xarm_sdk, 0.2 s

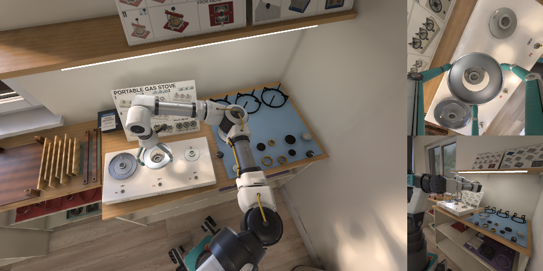R 562 -107 926, -1 0 -100, -86 51 1, 134, tips 0 -72 200, 64 38 199, -64 37 199. Base. Head -39 60. Camera 135 -48 1765, 38 -31 -87, -63 -77 0
arm.set_servo_cartesian([561.6, -107.4, 926.0, 179.7, -0.2, -120.6])
arm.set_gripper_position(651)
arm.move_thumb(0.0, -72.0, 199.5)
arm.move_index(63.9, 38.1, 199.4)
arm.move_middle(-63.8, 36.8, 199.4)
base.move(0.0, 0.0, 0.0)
head.move(-39.4, 60.2)

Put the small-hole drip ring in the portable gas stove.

arm.set_servo_cartesian([564.4, -99.8, 925.7, 179.8, 0.2, -120.6])
arm.set_gripper_position(578)
arm.move_thumb(0.0, -50.2, 200.6)
arm.move_index(34.0, 20.5, 200.3)
arm.move_middle(-34.0, 19.2, 199.8)
base.move(0.0, -0.1, 0.0)
